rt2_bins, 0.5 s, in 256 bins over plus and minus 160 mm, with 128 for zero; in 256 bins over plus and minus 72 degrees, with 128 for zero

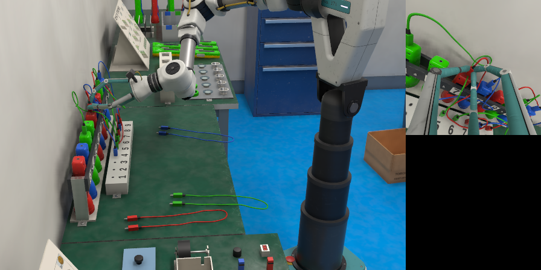R 668 -397 202, 84 -42 -34, -42 -90 8, 5, tips 0 -15 199, 7 2 197, -3 3 198. Base. Camera 1041 1111 863, -41 -79 -45, -89 46 0

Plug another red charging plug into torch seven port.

0 127 128 124 129 127 129 194 128 132 125 124 125 125 131 125 125 128 128 128
